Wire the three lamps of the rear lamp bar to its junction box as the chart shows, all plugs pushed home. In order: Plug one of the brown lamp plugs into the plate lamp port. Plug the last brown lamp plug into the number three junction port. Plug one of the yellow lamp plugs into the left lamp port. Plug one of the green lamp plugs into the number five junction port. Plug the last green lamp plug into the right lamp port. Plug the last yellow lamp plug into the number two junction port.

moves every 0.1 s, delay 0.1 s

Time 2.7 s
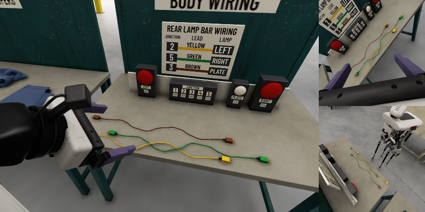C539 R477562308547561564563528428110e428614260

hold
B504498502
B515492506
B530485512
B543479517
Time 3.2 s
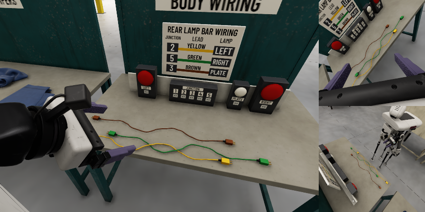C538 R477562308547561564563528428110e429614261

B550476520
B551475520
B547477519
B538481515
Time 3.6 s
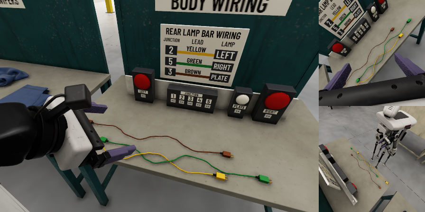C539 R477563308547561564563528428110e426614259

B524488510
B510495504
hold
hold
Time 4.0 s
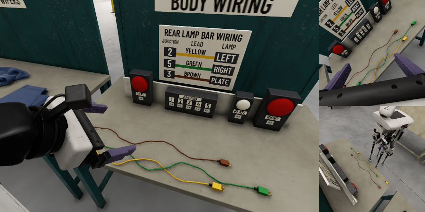C539 R477563308546561564563528427110e427614260

hold
hold
hold
R501501500500500500460
R508506502499502500460e500502495
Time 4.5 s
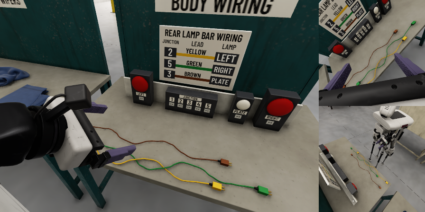C539 R477562308547561564563528428110e428614260

R516512506498505500460e499504490
R526520509497508500460e498505484
R534526512497510500470e498504483
R540530513496512500500e498502486
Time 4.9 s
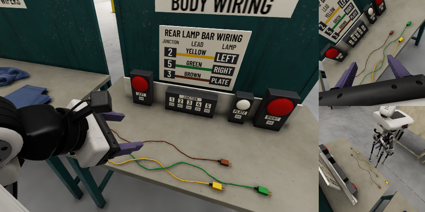C539 R485569311551563558557526422070e427615257

R542532513496513500500e503507502
R543533514496513500500e509513519
R544534514496513500500
R543533514496514501500
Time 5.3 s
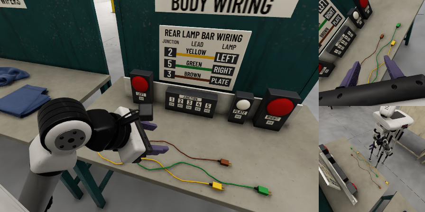C539 R500580317559566546544522413060e429618257

R542533514496514501500
R542533515496513501500
R542533515496512501500
R542532514496513502500
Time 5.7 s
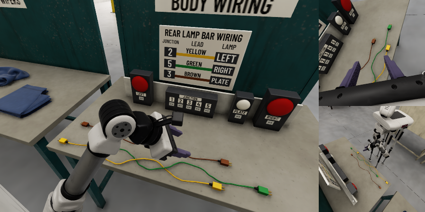C539 R520596324567570527523516404060e436625270

R542532514496513502500
R542533515496513502500
R541533515496513502500
R541533515497513503500
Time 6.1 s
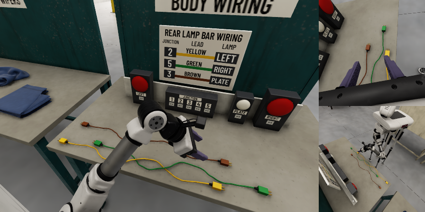C539 R538610331568573510504510401060e444629282

R540533515497513503500
R540534515497512503500
R539535515497512503500
R536534514498512503500
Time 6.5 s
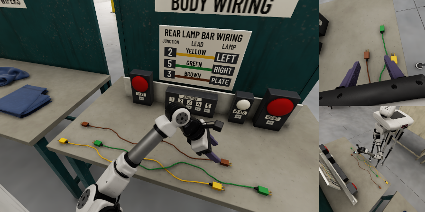C539 R555625337565575493485504401060e454630294

R532531513498511503500
R525525510499508502500
R517517507499505502500
R508508504
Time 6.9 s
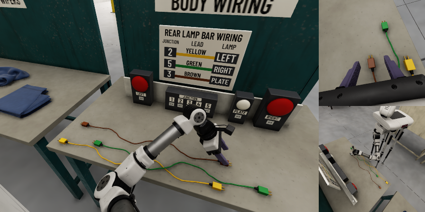C539 R566636341561577482471501404060e464629303

R502503502500501500500
hold
hold
R501505500500500500478
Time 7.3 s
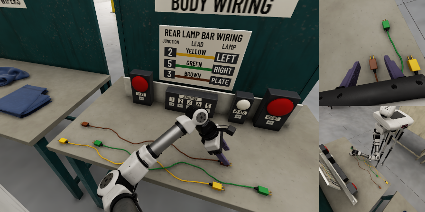C539 R568638342560578481469500405060e466629305

R502512500
R502519500
R502522501
R502520501500499500500
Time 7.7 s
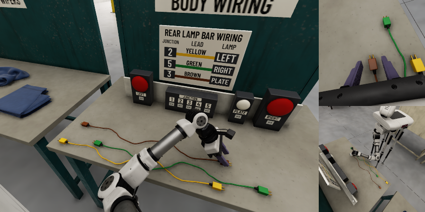C539 R569644342560578480469500405040e467631304

R501515501
R500508500
hold
hold
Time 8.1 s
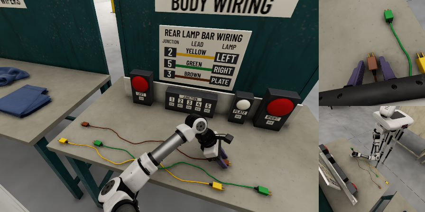C539 R569649343560578481470500405038e467634301

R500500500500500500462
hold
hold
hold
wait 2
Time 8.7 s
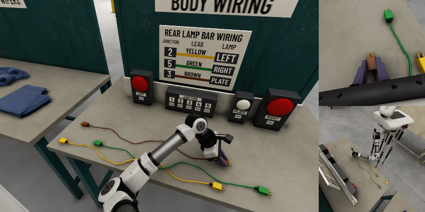C539 R569649343560578481470500405021e467634301

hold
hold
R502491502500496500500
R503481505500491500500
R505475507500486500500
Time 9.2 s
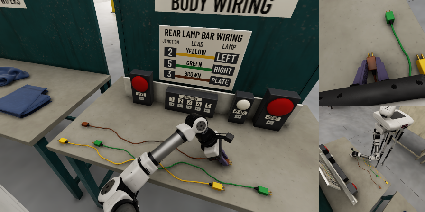C539 R570647343561578483473500404021e467634301

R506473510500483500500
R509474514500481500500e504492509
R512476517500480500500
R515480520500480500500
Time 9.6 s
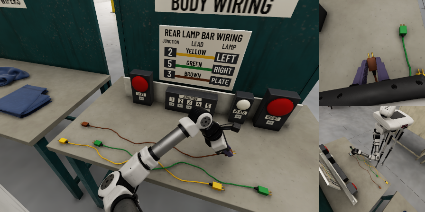C539 R572637347563578496494500400022e467630305

R516484522500481500500
R517488524500481500500
R518491525500480500500
R518493526501480500500
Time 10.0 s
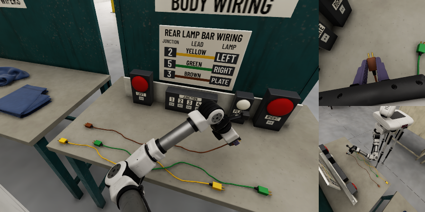C539 R578630356561578514522500403021e471626311

R518495525501480500500
R518497526500480500500
R518499526500480500500
R517500526500480500500
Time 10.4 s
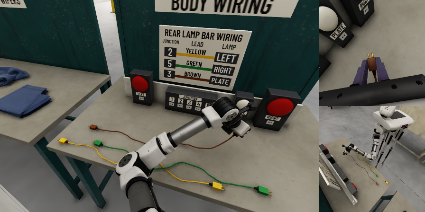C539 R587627369553578533553500415021e479621317

R517501526501480500500
R516503526501481500500
R516506526500481500500
R514508526500480500500
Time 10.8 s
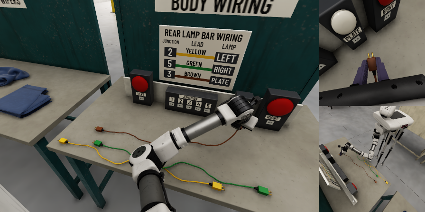C539 R593628380542578546574500433021e490618322

R513511525500480500500
R511516524500480500500
R508519522500481501500
R505519519501483501500
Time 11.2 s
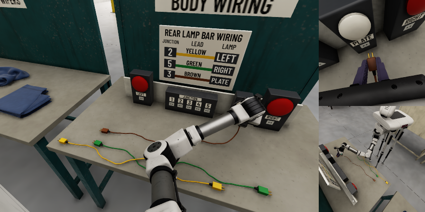C539 R599633390527578556590499457021e501616325

R504516514501486500500
R502510508500492500500
R500503503500497500500
hold
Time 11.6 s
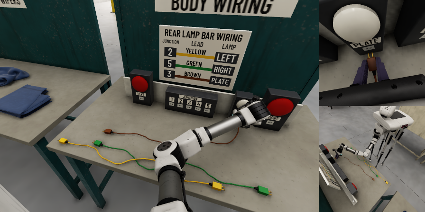C539 R600639395517578560596500472021e509616325

hold
R500501500499500500500
R500500501497500501500
R501499502495500502500
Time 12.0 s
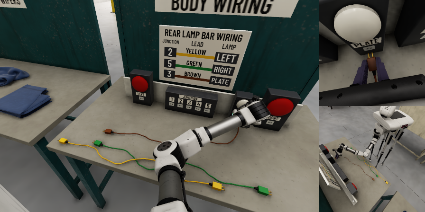C539 R600639395517578560596500472021e509616326

R501499503493500503500
R501499503493500503500
R500499503493500502500
R500498503493500502500
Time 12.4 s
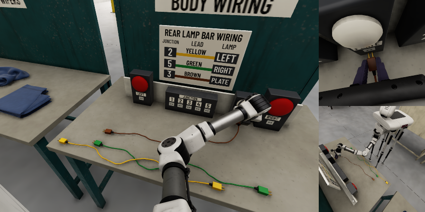C539 R600638396515583553596501472021e513612327

R501498503493501502500
R501498503493500502500
R501499504
R501500504
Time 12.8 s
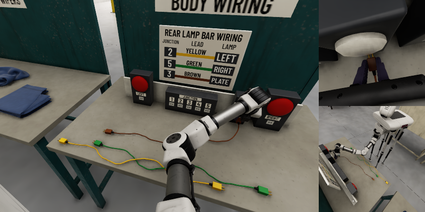C539 R600637398512589543596500472021e517608328

R501500505
R502500506
R502501507
R502501507
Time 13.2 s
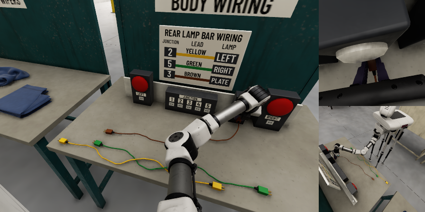C539 R601637400512590543596500472021e519607329

R502501507
R502501509
R502501510
R502501510
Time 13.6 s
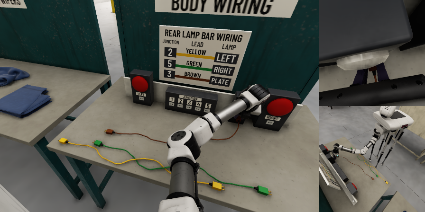C539 R602637401512590542596500472021e521606329

R502501511
R500501501500500500500
R500501501502500499500
hold
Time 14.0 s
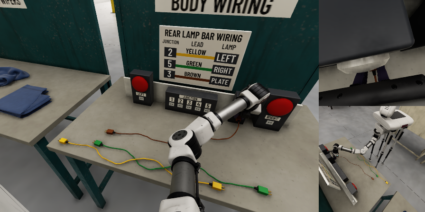C539 R601637401512590541596500472021e521605328

R500501502501500500500
hold
hold
R499501501501500500500
R499501500
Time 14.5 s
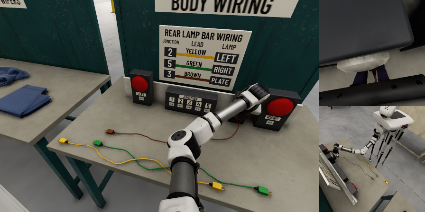C539 R602637401512590542596500472021e521605329

R499501500501500500500
hold
hold
R499501500500500500514
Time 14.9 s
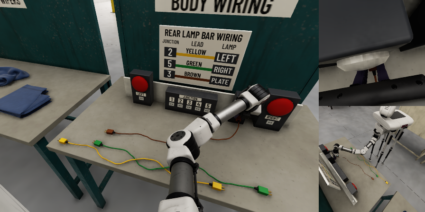C539 R601637401513589543596500472021e520606329

R499501500500500500513
hold
hold
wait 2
R499495497
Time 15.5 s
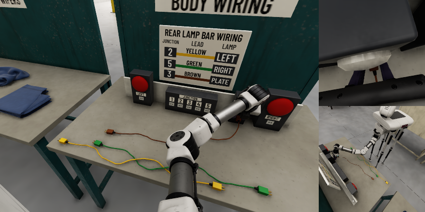C539 R601638401513589543596500472034e520606328

R498487493
R493476487500497500500
R486466482501492500500
R473467482501488500500
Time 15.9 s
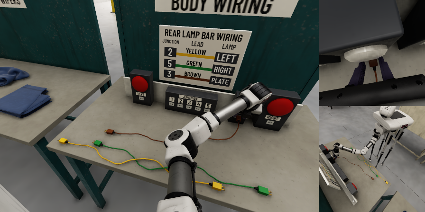C539 R600632398512589543596500473034e518605329

R457476486501486500500e468494503
R446488491501485500512e457495501
R442498496501485500500e450491499
R441504498500485500500e450488497
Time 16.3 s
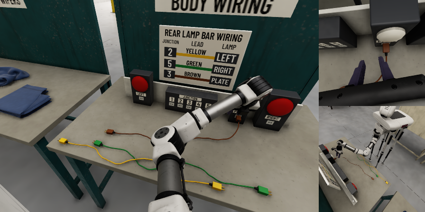C539 R584622392504588547600500492034e505603330

R440506499500484501500e452489494
R440506499501484501500e454490491
R440506498501485501500e456491489
R440505498501485500500e457488487
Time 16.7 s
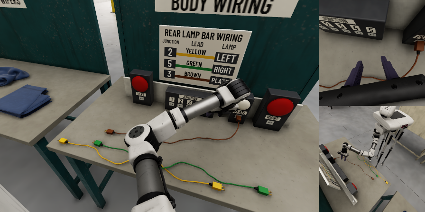C539 R560624391493587548599500514046e485599327

R441505499500485500500e459489485
R441505499500485501500e462494483
R441506498501485501500e464492482
R441505498501485501500e465487481
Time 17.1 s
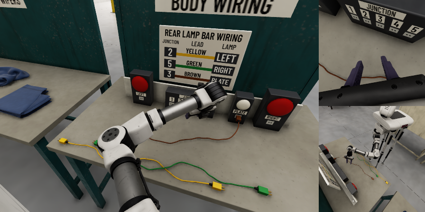C539 R538625390484587547595500532046e467595321

R441504498501485501500
R442505499501485501500
R442506499501485501500
R442505498501485501500
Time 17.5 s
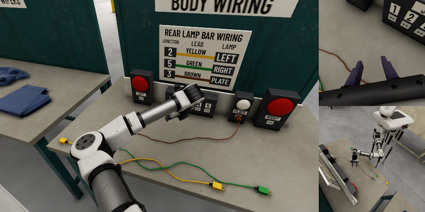C539 R513627389473585544585500552046e454592312

R441504498501485501500
R441505498501485501500
R441505498500485501500
R442506498500485502500
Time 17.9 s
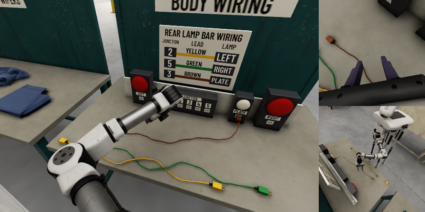C539 R485630388462584538570500571046e444594303

R442507498501485502500
R443510498501485501500
R444514497501485501500
R447518497501485502500
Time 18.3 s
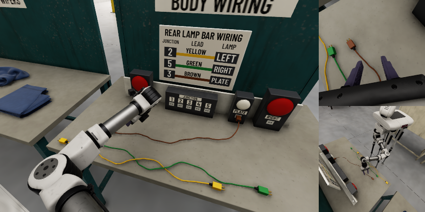C539 R461633386453583529553500585046e438595295

R451521498501486502500
R460520498501489501500
R471516498500492501500
R483510499500495501500
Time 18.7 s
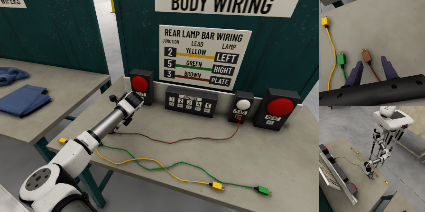C539 R441641385447582520536500593046e435598290

R493504500
hold
hold
hold
R499505499500495500492
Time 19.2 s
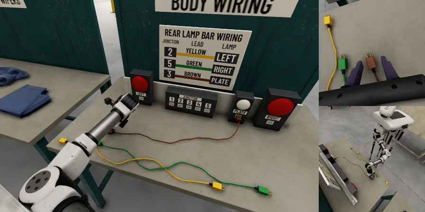C539 R436644384445582518532500595046e435599290

R497509498500490500500e505500507
R497512498500490500500e504496507
R497510498500493500500e502495505
R498506498500496500500e501498502
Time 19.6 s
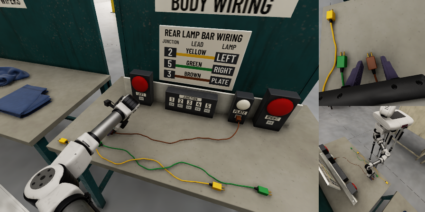C539 R435647384444582512522500598038e437599292

hold
hold
R500501500500500500462
hold
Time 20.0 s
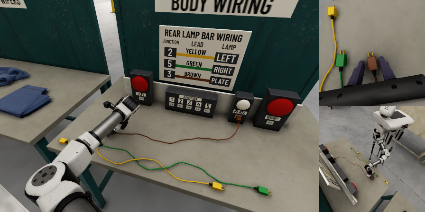C539 R435648383443582510518500598038e437598292

hold
hold
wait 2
R504491501500503500500
R508481502500506500500
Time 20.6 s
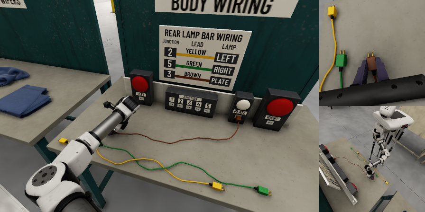C539 R435648383443582510518500598021e437598292

R514470504500512500500
R521466506500516500500
R529468508500519499500
R536473509500520499500
